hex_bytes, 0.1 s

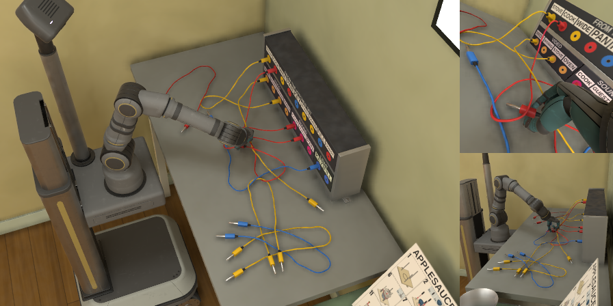R 10 1552 1324, -14 98 13, 70 0 71, 12, tips 13 22 104, 13 57 105, 5 36 63. Base. Camera 1580, -2 77 64, 100 2 0

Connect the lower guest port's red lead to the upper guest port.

800800800800800800E848008008008077E8801800800800800800800
